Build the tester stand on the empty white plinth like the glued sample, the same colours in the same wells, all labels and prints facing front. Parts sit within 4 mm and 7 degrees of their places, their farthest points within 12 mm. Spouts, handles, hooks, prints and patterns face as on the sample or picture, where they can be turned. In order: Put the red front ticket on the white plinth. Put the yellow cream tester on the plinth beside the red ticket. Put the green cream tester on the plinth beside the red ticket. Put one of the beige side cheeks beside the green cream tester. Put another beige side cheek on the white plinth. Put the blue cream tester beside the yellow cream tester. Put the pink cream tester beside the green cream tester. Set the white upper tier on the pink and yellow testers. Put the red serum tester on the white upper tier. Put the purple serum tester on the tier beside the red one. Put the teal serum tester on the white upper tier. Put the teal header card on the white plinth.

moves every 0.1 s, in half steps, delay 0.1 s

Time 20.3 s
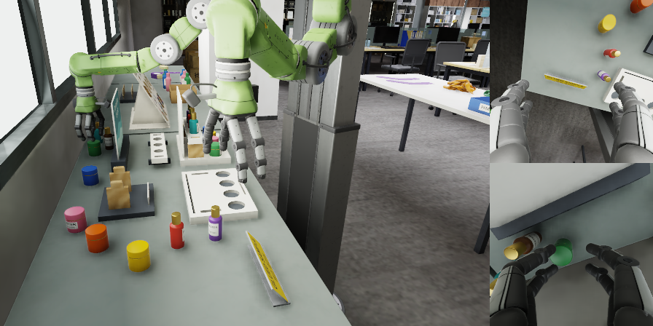C523 R358613568500600500489500401045t518469647i518530647m482530647r482470647e434533568 L493566404500600500451500587126t518572647i518428647m482428647r482572647e534528464

L432528557500516500500t500491500i500511500m500511500r500489500
L423532565500530500500t500494500i500511500m500511500r500489500
L421532568500542503500t500495500i500511500m500511500r500489500e480512513
L426532572500552503500t500495500i500511500m500511500r500489500e482508514
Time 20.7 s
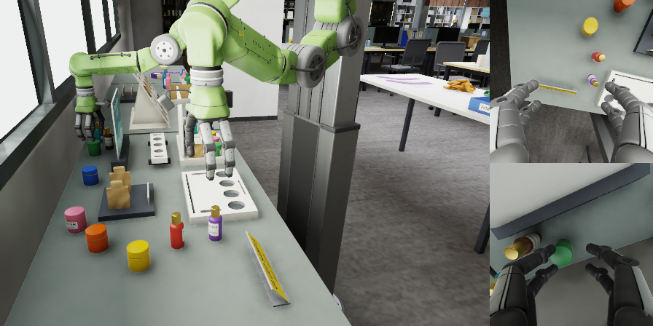C523 R358613568500600500489500401045t518469647i518530647m482530647r482470647e434533568 L477572417501600500465501594097t518558647i518445647m482445647r482555647e530531468

L431532575502558501500t500493500i500511500m500511500r500489500e480512513
Re498502499 L437530580502564501500t500492500i500511500m500511500r500489500e478520513
L442530584502566501500t500491500i500512500m500512500r500489500
L445530589502568501500t500491500i500512500m500512500r500488500
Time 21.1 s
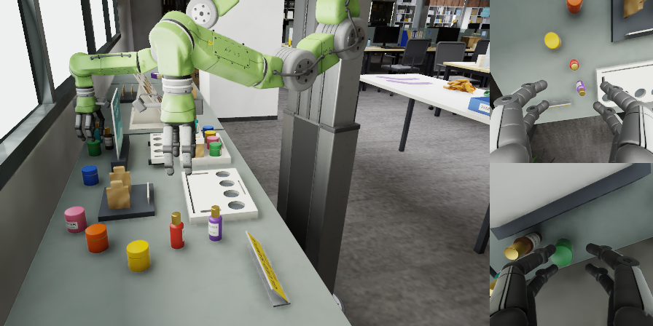C523 R358613568500600500489500401045t518469647i518530647m482530647r482470647e434534568 L464578431501600500502500600078t518550647i518457647m482457647r482543647e527534470

L449528591502568501500t500491500i500512500m500512500r500488500
L450524593500570503500t500492500i500512500m500512500r500488500
L449522591502570501500t500490500i500513500m500513500r500487500
L446520592502568501500t500488500i500506500m500506500r500493500
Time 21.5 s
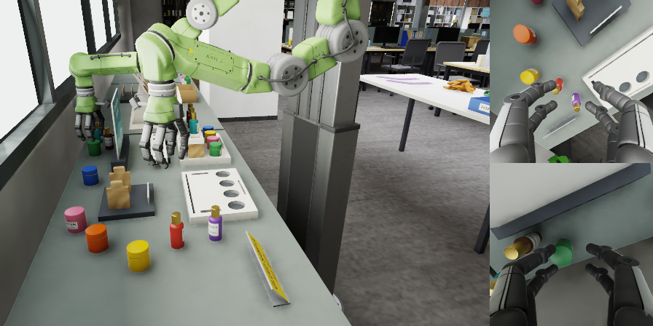C523 R358613568500600500489500401045t518469647i518530647m482530647r482470647e434534568 L452584450501600499550500587053t518539647i518471647m482471647r482530647e524537474

Re497494500 L447520590502564501500t500487500i500506500m500506500r500494500e460516517
L445524589503560502500t500487500r500496500
L448532586503558502500t500496499i500509498m500509498r500492498
L455552576502552501500t500488495i500520492m500520492r500479492
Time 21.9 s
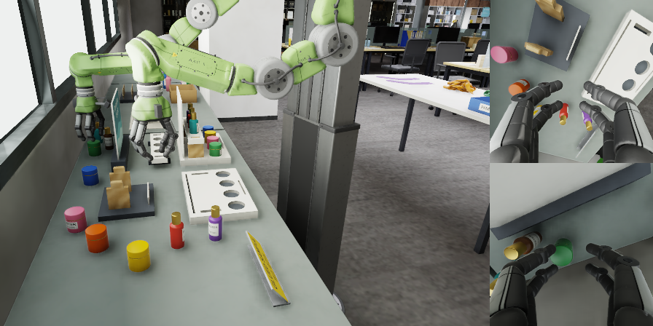C523 R358613568500600500489500401045t518469647i518530647m482530647r482470647e434534568 L440589469500600500584500554029t518524647i518479647m482479647r482521647e515540478

L463570562502544501500t500496499i500504499m500504499r500496499
L475582544502526501500t500499501i500494502m500494502r500506502
L486582525500512503500
L494566511500502503500
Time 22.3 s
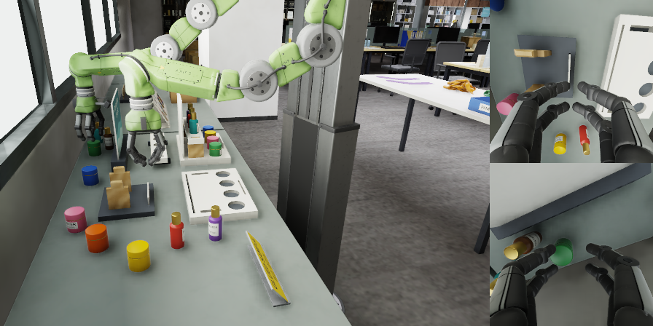C523 R358613569500600500489500401045t518469647i518530647m482530647r482470647e434534568 L431603483501600500597499526014t518517645i518488645m482488645r482512645e508543482

L500546503
L501526498
L504518498
L504510498
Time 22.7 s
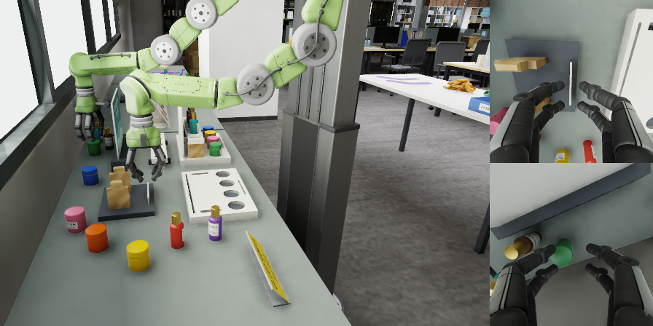C523 R358613568500600500489500401045t518469647i518530647m482530647r482470647e434534568 L430613485501600500597499524022t518519646i518482646m482482646r482519647e507545483

L502504497
hold
hold
hold
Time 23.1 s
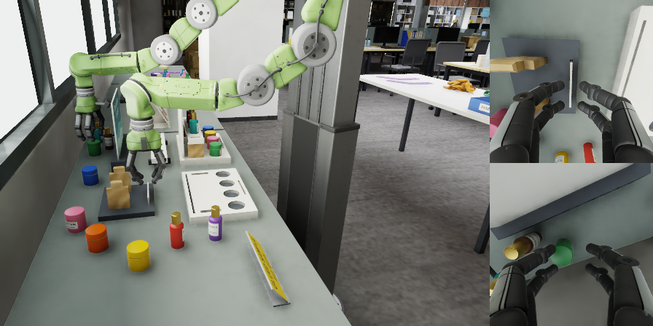C523 R358613568500600500489500401045t518469647i518530647m482530647r482470647e434534568 L430615484500600500597500525022t518519646i518482647m482482647r482519647e507545483

hold
hold
L506498499
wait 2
L503498500
hold
L503500500
L501514498
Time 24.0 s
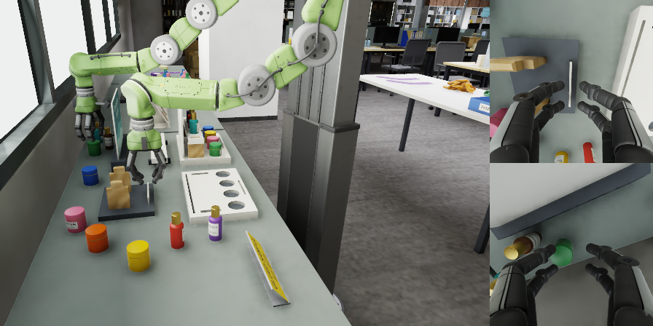C523 R358613568500600500489500401045t518469647i518530647m482530647r482470647e434534568 L430615484500600500597500525022t518519646i518482647m482482647r482519647e508546483

L501532498
L501542498
L501542498t500497500i500503500m500503500r500497500
L503532500t500495500i500505500m500505500r500495500
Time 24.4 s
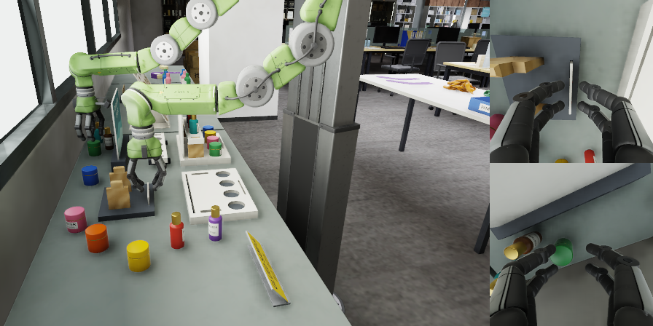C523 R358613568500600500489500401045t518469647i518530647m482530647r482470647e434534568 L430622484501600500597499525022t518519646i518482647m482482647r482519647e507546483

L503520500
L503510500t500495500i500505500m500505500r500495500
Lt500495500i500505500m500505500r500495500
Lt500495500i500505500m500505500r500495500
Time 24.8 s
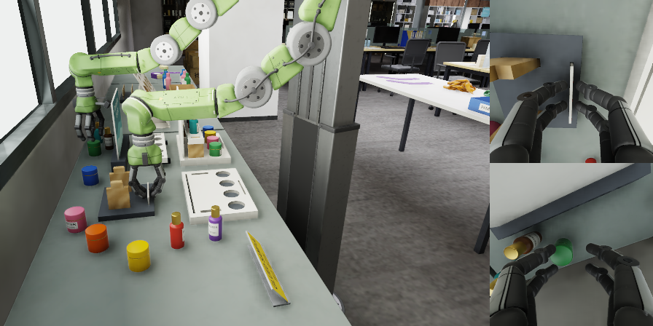C523 R358613568500600500489500401045t518469647i518530647m482530647r482470647e434534568 L430626484500600500597500525008t518512647i518488647m482488647r482512647e506547483

Lt500495500i500505500m500505500r500495500
Lt500495500i500505500m500505500r500495500
Lt500497500i500503500m500505500r500495500
L503496500t500498499i500504498m500504498r500496498
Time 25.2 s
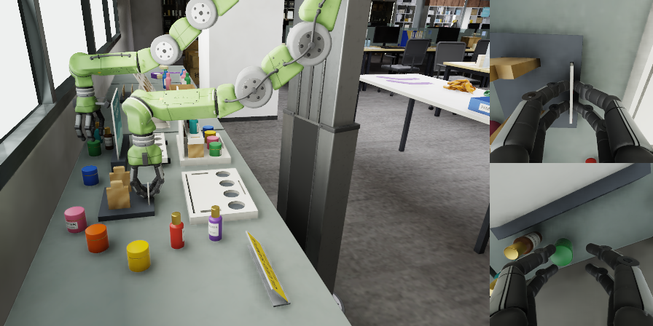C523 R358613568500600500489500401045t518469647i518530647m482530647r482470647e434534568 L430626484500600500597500525001t518508647i518491648m482491648r482509647e506547483

L503490500t500496497i500508496m500507496r500493496
L503482500
L503478500
L506482499i500506497
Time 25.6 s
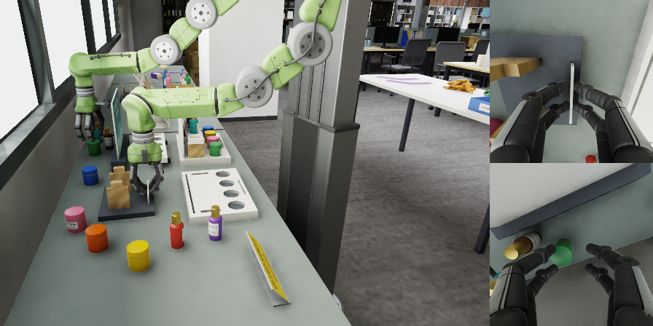C523 R358613568500600500489500401045t518469647i518530647m482530647r482470647e434534568 L430623484500600500597500525000t518508646i518492646m482492646r482508646e506547483

L503488500r500494498
L503492500
hold
hold
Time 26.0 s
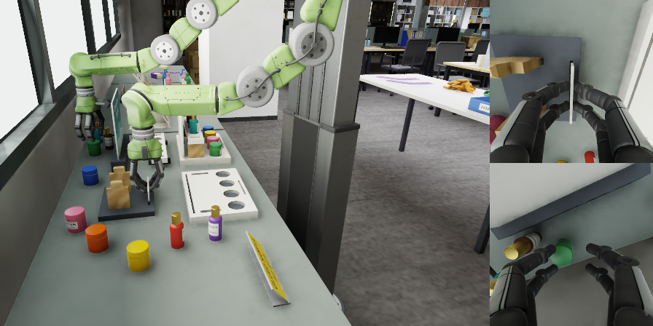C523 R358613568500600500489500401045t518469647i518530647m482530647r482470647e434534568 L430621484500600500597500525000t518508646i518492646m482492646r482508647e507546483

hold
L509482502
L520466503497500500500
L550462510
L581468516496500499500
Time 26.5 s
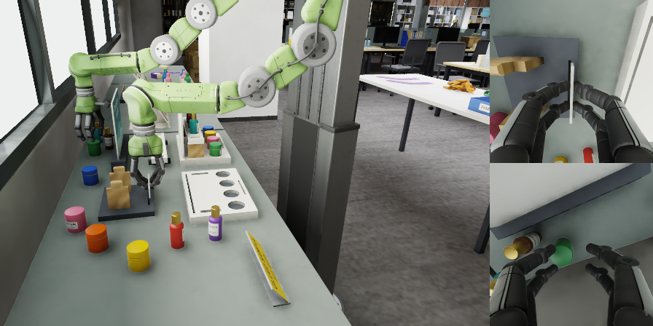C523 R358613568500600500489500401045t518469647i518530647m482530647r482470647e434534568 L431618485500600499597500525000t518508646i518492646m482492646r482508647e509547483

L601478519496500499500
L609488522e597520501
L610496523497502500500e598518496
R503498500 L610500523496502499500e598512493
